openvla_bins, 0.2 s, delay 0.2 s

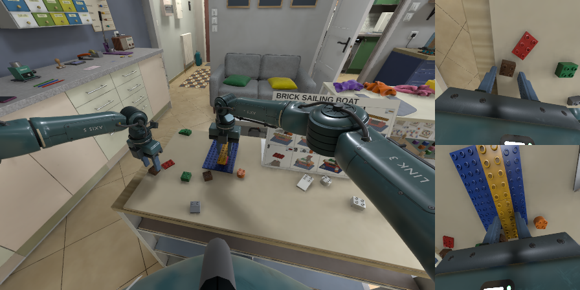R 27 28 639, 0 76 64, 97 15 -18, 30. L -253 79 608, 0 77 64, 91 27 -33, 45. Base. Head 0 40. Camera 503, 0 -77 -64

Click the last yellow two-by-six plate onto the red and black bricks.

128 125 126 128 128 128 105 128 130 130 128 128 128 17 128 128 128 128 128
